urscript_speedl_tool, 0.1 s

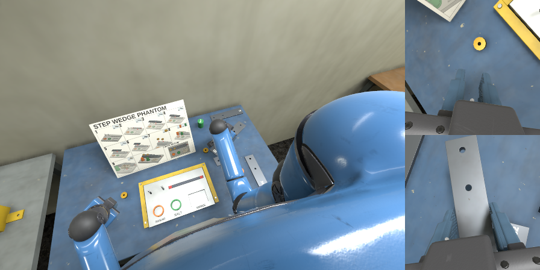R 146 753 508, 35 85 39, 74 1 -67, 50. L -366 709 148, -24 88 42, 75 44 -50, 24. Base. Head -29 56. Camera 832, 0 83 56, 100 0 0

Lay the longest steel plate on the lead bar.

speedl(in_tool([-0.103, 0.024, -0.078, 0.40, -0.02, -0.59]), a=5) # right
rq_move(147) # right
speedl(in_tool([0.000, 0.000, 0.000, 0.00, 0.00, 0.00]), a=5) # left
rq_move(191) # left
set_base([0.000, 0.000, 0.00])
set_head([0.00, 0.00])
